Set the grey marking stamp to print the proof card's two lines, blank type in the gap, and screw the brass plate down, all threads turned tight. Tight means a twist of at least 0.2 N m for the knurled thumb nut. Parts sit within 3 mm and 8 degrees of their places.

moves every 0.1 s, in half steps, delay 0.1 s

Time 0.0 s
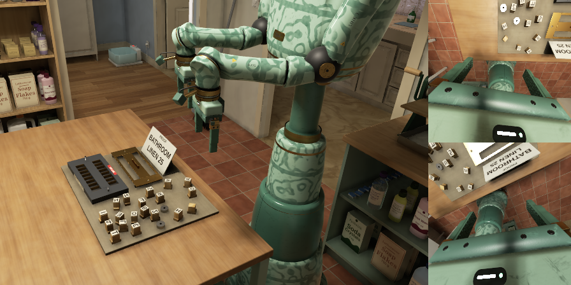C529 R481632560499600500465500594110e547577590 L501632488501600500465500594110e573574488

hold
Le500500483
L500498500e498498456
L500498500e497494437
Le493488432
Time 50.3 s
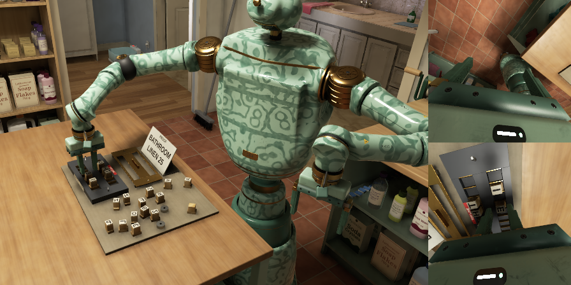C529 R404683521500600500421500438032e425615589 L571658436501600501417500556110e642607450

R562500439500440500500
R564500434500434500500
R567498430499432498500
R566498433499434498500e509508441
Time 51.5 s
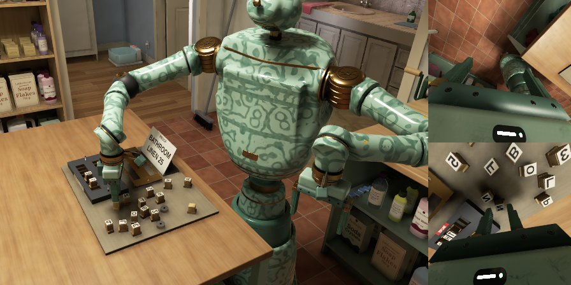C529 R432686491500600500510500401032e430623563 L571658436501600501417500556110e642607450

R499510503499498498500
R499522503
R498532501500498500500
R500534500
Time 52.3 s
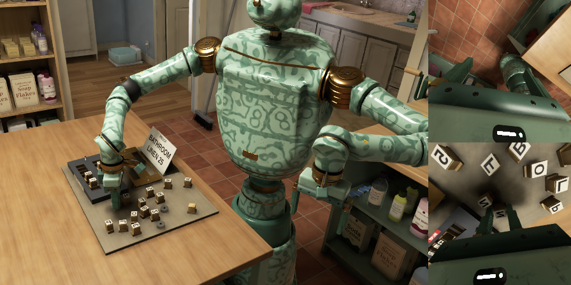C529 R432694491500600500511500401020e431626563 L571658436501600501417500556110e642607450

hold
R501496502
R501482502
R500468500
R500456500
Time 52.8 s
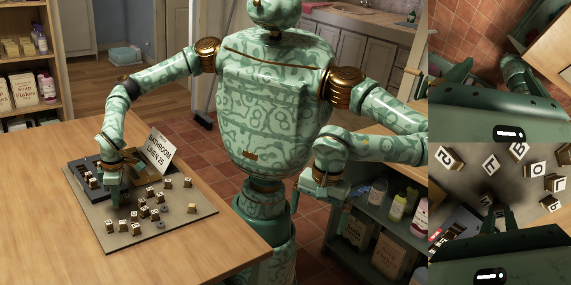C529 R432690492500600499511499401020e430625563 L571658436501600501417500556110e642607450

R499450503502502499500
R493452509502508499500
R482460520500518500500
R462472541500534500500
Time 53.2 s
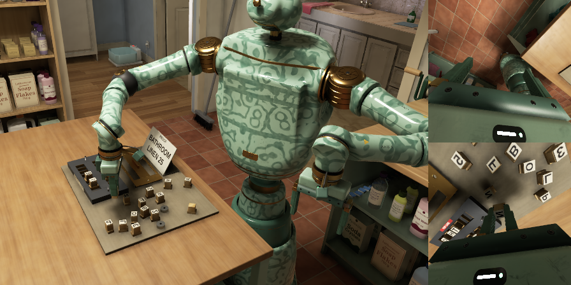C529 R430681494500600500505500400020e428620566 L571658436501600501417500556110e642607450

R446486558500550500500
R434494571500560500500
R429498577502566499500
R428500578502568499500
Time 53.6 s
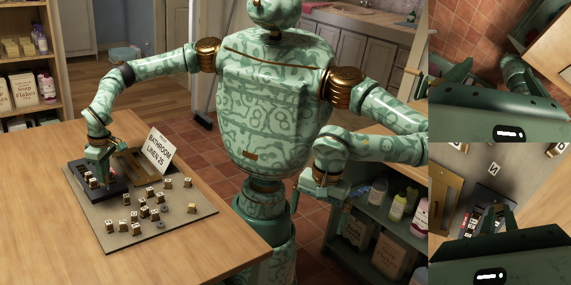C529 R417679508500600500463500407020e425616579 L571658436500600501417500556110e642607450

R428500578500568500500
R431498575500564500500
R440500565500556500500
R454510548503540501500
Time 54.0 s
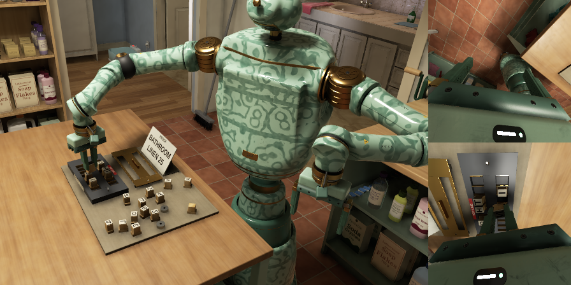C529 R402679523500600499425500434020e424613591 L571658436500600501417500556110e642607450

R471516531503524501500
R488512513501512502500
hold
hold
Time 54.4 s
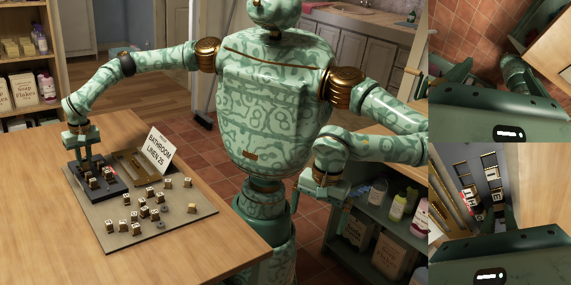C529 R399681527500600500418500443020e425613593 L571658436501600501417500556110e642607450

hold
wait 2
R501514502
R501528502
R501532502
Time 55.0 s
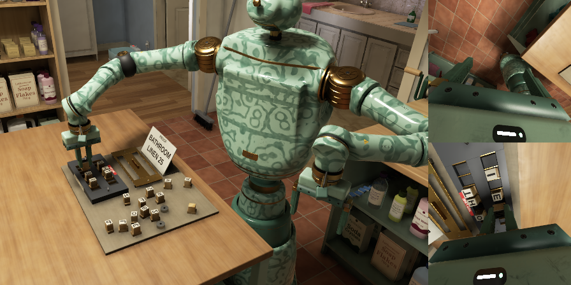C529 R399683527500600500418500443020e425615593 L571658436501600501417500556110e642607450

R500528500
R502526499
R503524501
R501514502
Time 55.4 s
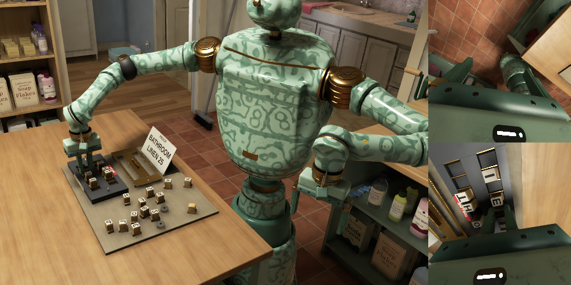C529 R399689527500600500418500443020e425617592 L571658436501600501417500556110e642607450

hold
hold
R501500502500500500512
hold
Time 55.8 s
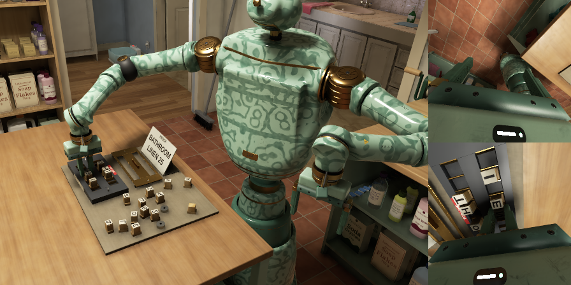C529 R399691527500600500418500443023e425617592 L571658436501600501417500556110e642607450

hold
hold
R500494500
R500474500
R502456499
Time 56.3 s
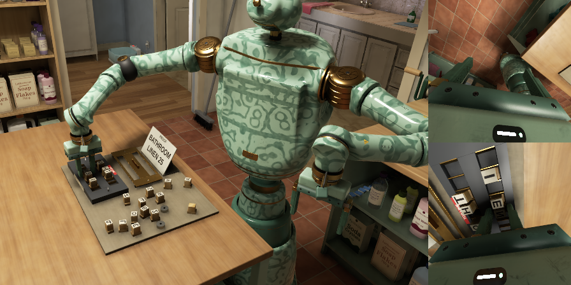C529 R399690527500600500418500443032e425616592 L571658436501600501417500556110e642607450

R511460496499502498500
R526476490499506498500
R551490478500510500500
R576496468500516500500e497496488
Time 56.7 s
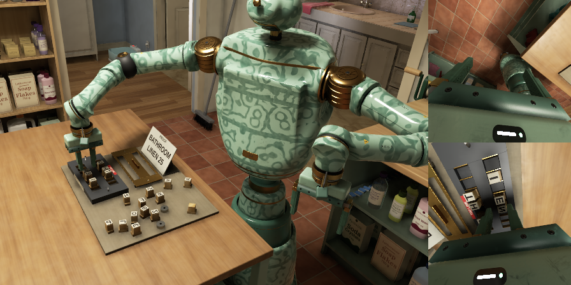C529 R403683526500600500416500446032e425614593 L571658436501600501417500556110e642607450

R595500463500520500500e498498479
R602500460500520500500
R603500457502520499500
R603500457501522497500
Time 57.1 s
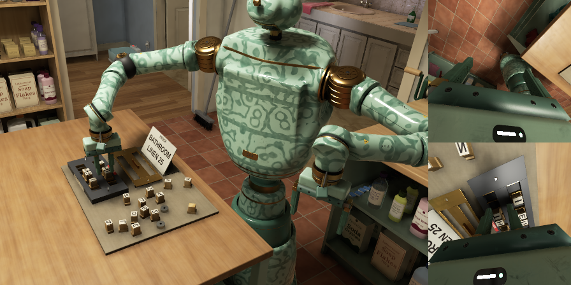C529 R423683517499600500409499458032e425615587 L571658436501600501417500556110e642607450

R603498457499522498500
R606498458500522500500
R606498458500520500500
R603500457499520498500
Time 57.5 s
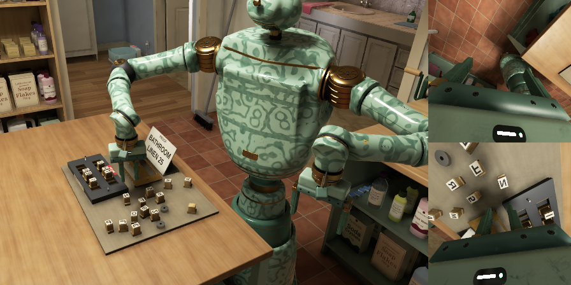C529 R445683508499600500404499473032e426617575 L571658436501600501417500556110e642607450

R605500456499522498500
R605498456500522500500
R606498458500522500500
R604498459500522500500
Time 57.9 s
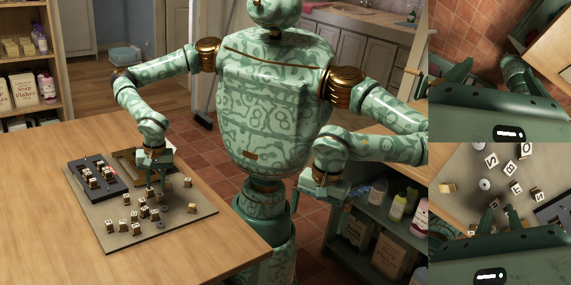C529 R467683499499600500401499489032e431619557 L571658436501600501417500556110e642607450

R597500462499520498500
R586502466499516498500
R561510476499512498500
R537518485500508500500
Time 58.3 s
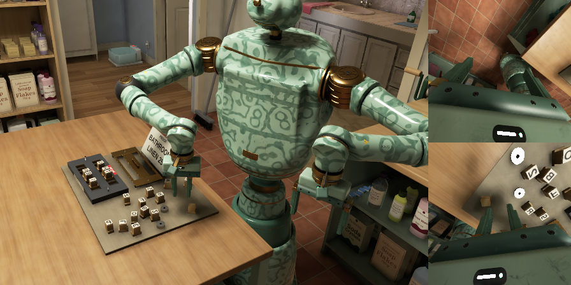C529 R487684491500600500400500502032e439621542 L571658436501600501417500556110e642607450

R519514493
hold
hold
hold
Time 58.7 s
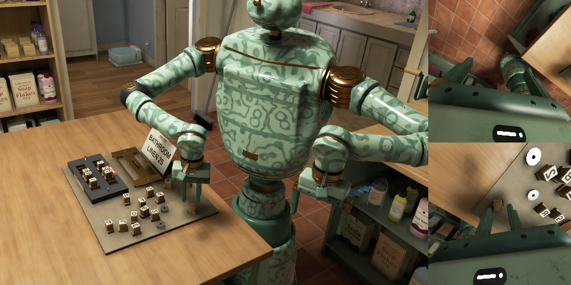C529 R490686489500600500400500505032e441622540 L571658436501600501417500556110e642607450

R503506503499510498500
R508514503499518498500
R505528502500514500500
R503538501
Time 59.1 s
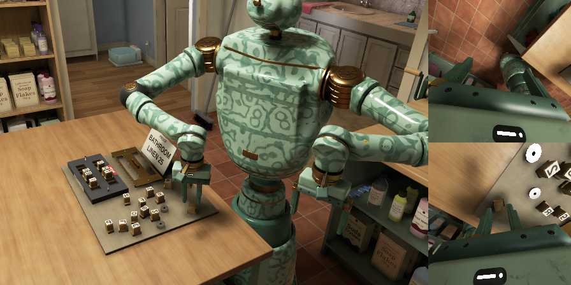C529 R491688489500600500401500513032e441624540 L571658436501600501417500556110e642607450

R501530502
R500514500498500501477
R500504500
hold
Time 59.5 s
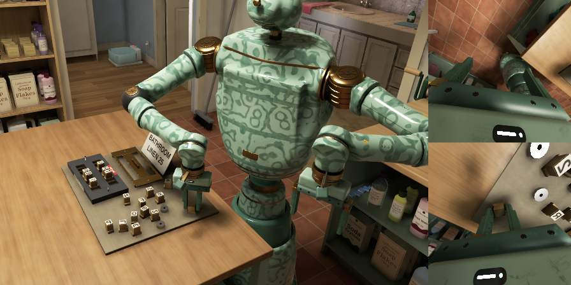C529 R491693489500600500401500514020e442626541 L571658436501600501417500556110e642607450

hold
R501498502
R501484502
R500466500
R500452500
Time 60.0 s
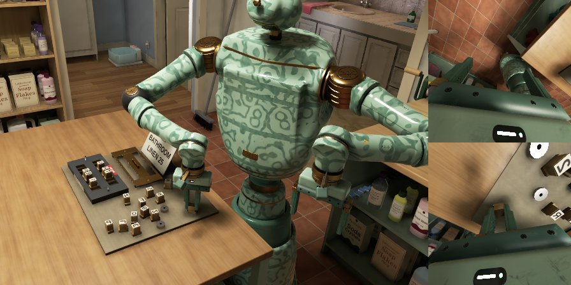C529 R491691489500600500401500514020e442624541 L571658436501600501417500556110e642607450

R498448501
R488452507502496499500
R471462514502492499500
R445474524500488500500
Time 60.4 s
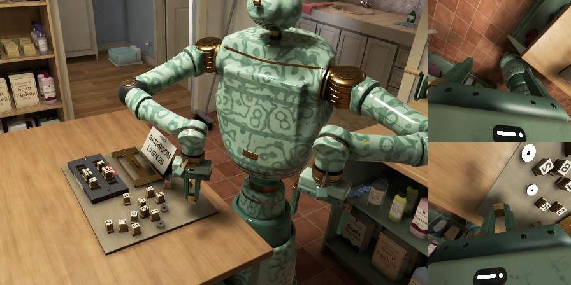C529 R490681490500600500401500512020e438617542 L571658436500600501417500556110e642607450

R421486535500484500500
R404494545500480500500
R396498547502476499500
R392500549503476501500
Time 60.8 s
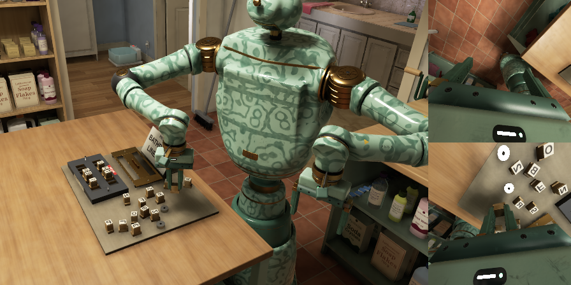C529 R475678497500600499400500501020e431616554 L571658436500600501417500556110e642607450

R391500550501476502500
R392500547501476502500
R392500549500476500500
R391500550500476500500
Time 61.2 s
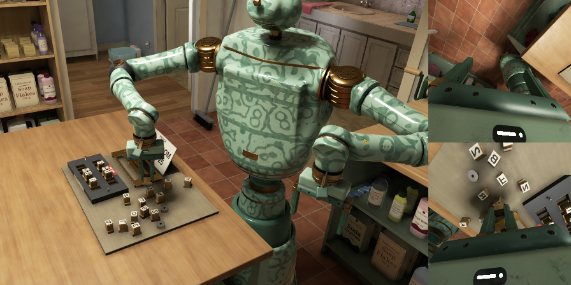C529 R449678508500600500402500481020e425614578 L571658436500600501417500556110e642607450

R392500549501476502500
R392500547501476502500
R392498547498476501500
R392500549498476501500
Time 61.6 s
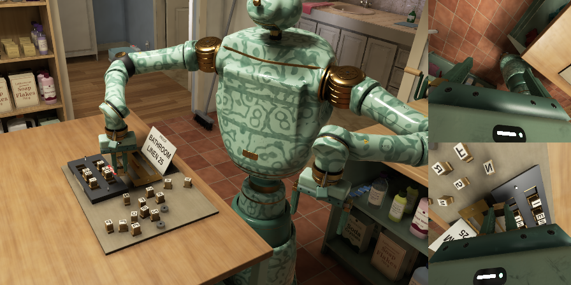C529 R428678517501600500406501466020e424612588 L571658436500600501417500556110e642607450

R394500548501476502500
R400498546501478502500
R412500539501480502500
R436508528499484503500
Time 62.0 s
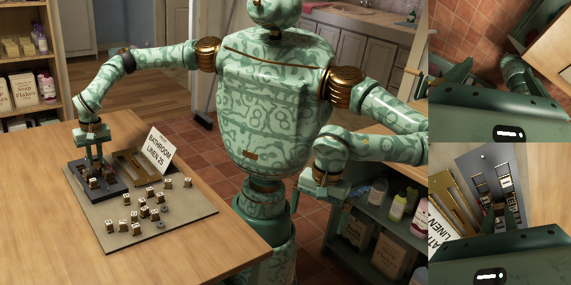C529 R406679527501600500413501450020e425611596 L571658436500600501417500556110e642607450

R460516518501490502500
R482512509
R496504501
hold
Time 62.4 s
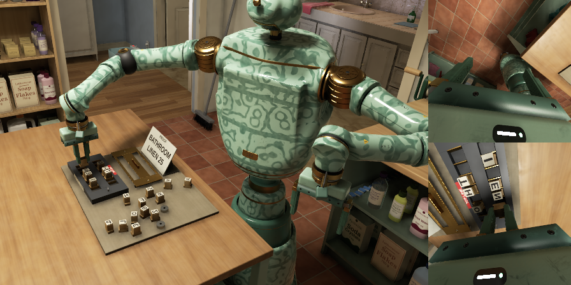C529 R395681532500600500418500443020e425612596 L571658436501600501417500556110e642607450

hold
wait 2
R501500497
hold
hold
